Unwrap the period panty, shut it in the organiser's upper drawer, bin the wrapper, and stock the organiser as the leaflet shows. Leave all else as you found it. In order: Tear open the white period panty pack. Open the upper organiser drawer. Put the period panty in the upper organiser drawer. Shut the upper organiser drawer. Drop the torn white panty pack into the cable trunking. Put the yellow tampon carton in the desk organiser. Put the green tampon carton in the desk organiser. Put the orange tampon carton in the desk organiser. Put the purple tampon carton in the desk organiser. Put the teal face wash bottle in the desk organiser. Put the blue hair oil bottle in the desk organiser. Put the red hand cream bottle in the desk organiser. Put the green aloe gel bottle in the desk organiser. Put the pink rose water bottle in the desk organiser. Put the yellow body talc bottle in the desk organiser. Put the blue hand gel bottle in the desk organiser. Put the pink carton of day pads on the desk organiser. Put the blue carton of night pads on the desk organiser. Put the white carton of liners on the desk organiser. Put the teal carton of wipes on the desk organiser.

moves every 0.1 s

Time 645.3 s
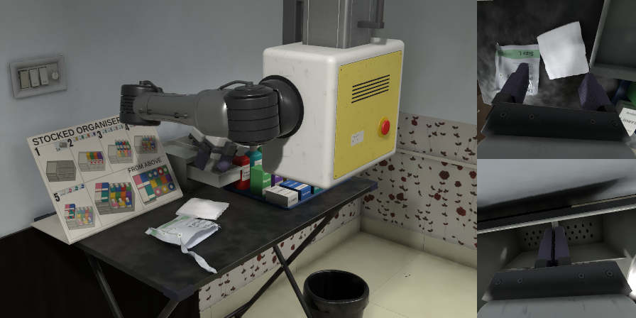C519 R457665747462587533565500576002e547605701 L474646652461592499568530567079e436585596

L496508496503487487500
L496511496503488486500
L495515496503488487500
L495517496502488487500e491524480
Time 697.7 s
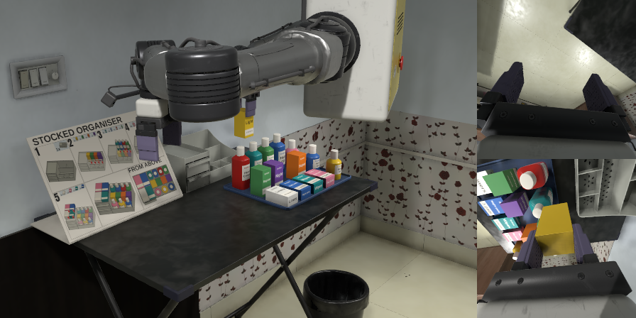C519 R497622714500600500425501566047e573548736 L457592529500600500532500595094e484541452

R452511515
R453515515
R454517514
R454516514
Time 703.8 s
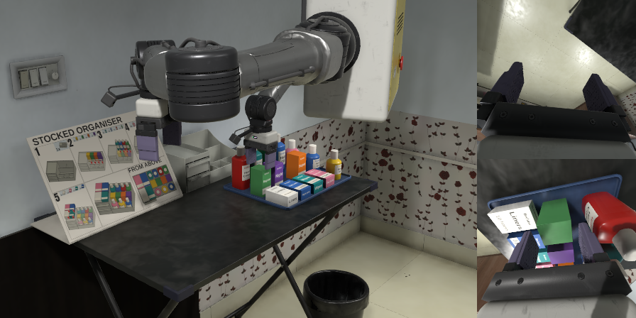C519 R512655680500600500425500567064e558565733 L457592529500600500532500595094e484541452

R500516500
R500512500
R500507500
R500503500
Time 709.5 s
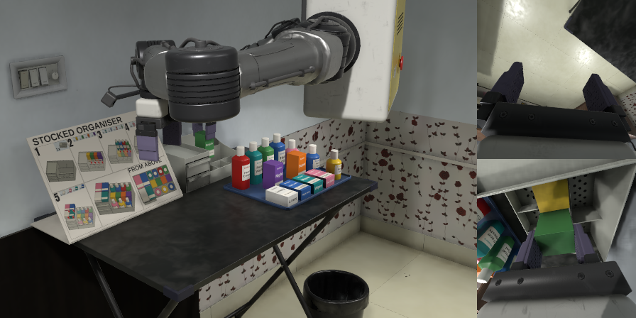C519 R465648733500600500425500567049e537563727 L457592529500600500532500595094e484541452

R498527499
R499523499
R499518499e492508494
R499511499
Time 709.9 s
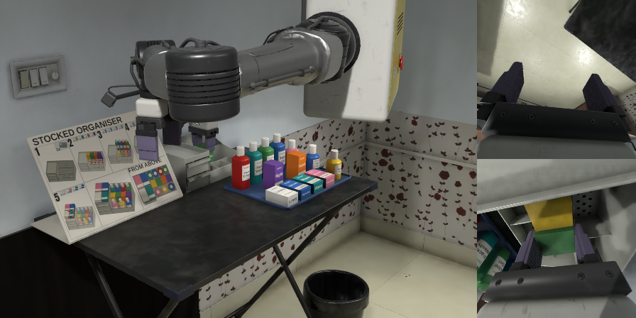C519 R465659732500600500425500567049e533569724 L457592529500600500532500595094e484541452

R499505500500500500507
hold
hold
hold
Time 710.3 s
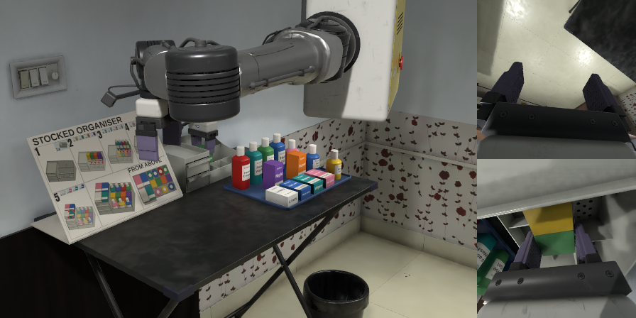C519 R465660732500600500425500567055e533569724 L457592529500600500532500595094e484541452

hold
hold
R500494500
R502487500
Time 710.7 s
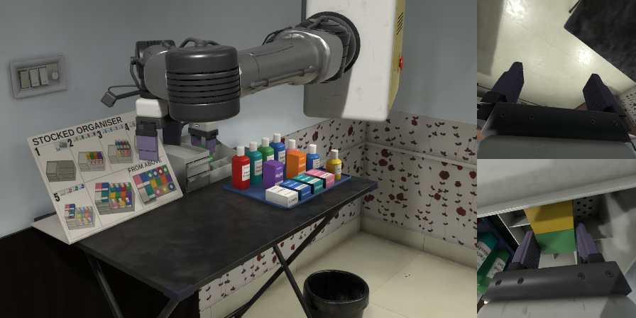C519 R465658732500600500425500567056e533569724 L457592529500600500532500595094e484541452

R510480498
R519476496500500500508
R532477494
R541480492
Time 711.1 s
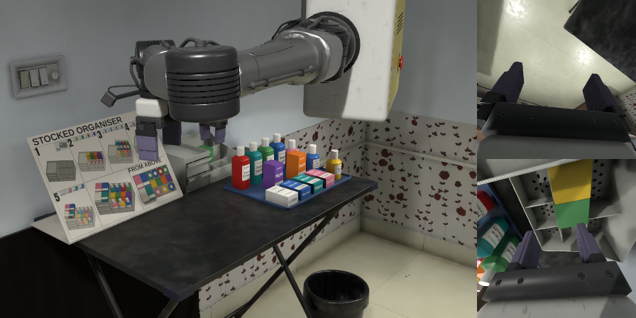C519 R475649730500600500425499567063e543562730 L457592529500600500532500595094e484541452

R547482490e543482515
R548482489e545482512
R549484489e547485509
R550487489
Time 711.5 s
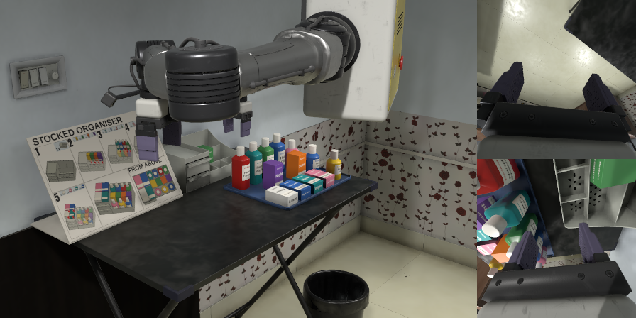C519 R496641725499600500425499567064e564554735 L457592529500600500532500595094e484541452

R550491489
R551494489
R551498489
R551501489
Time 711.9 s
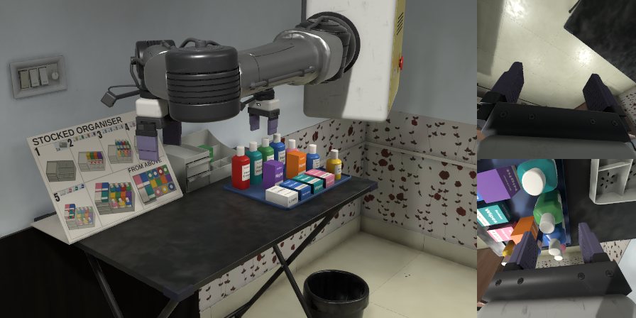C519 R519639720499600500425499567064e584550735 L457592529500600500532500595094e484541452

R550503490
R548506490
R542513491
R534519493
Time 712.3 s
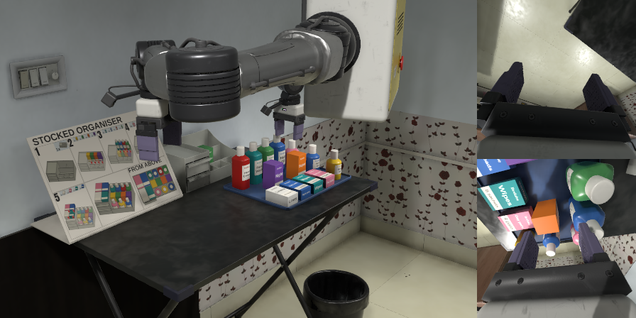C519 R538643716500600500425500567064e600547732 L457592529500600500532500595094e484541452

R522519495
R513515497
R505508499
R501503500
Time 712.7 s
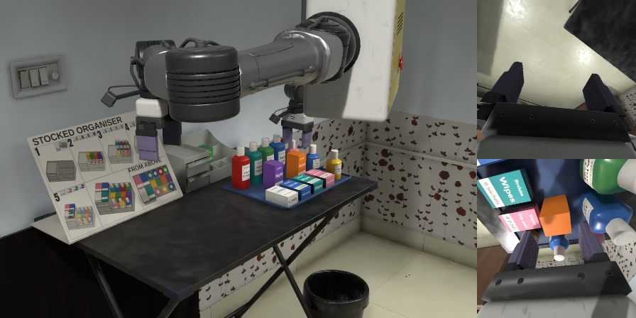C519 R543648715500600500425500567064e601547732 L457592529500600500532500595094e484541452

hold
hold
R500503500
R500508500
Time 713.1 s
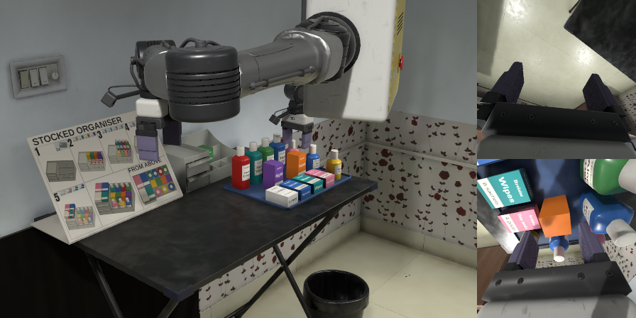C519 R543650715500600500425500567064e601547732 L457592529500600500532500595094e484541452

R500514500500500499500
R500517500
R500518500
R500516500
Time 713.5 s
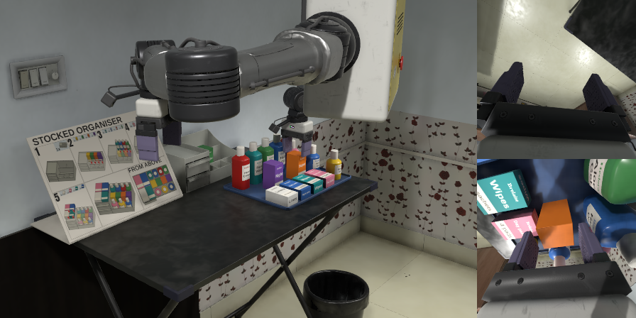C519 R543656715501600500426501567064e596550733 L457592529500600500532500595094e484541452

R500512500
R500507500
R500503500
hold
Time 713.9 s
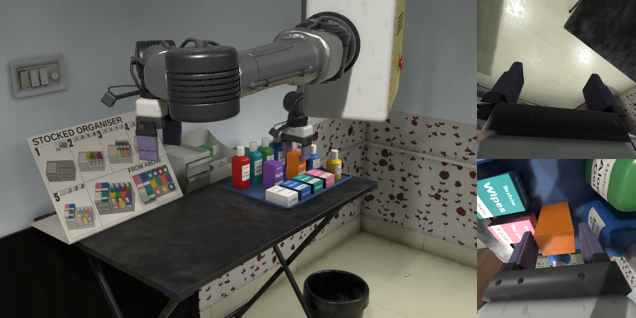C519 R543660715501600500425501567064e593552733 L457592529500600500532500595094e484541452

hold
R500500500500500500497
hold
hold
R500500500500500500497
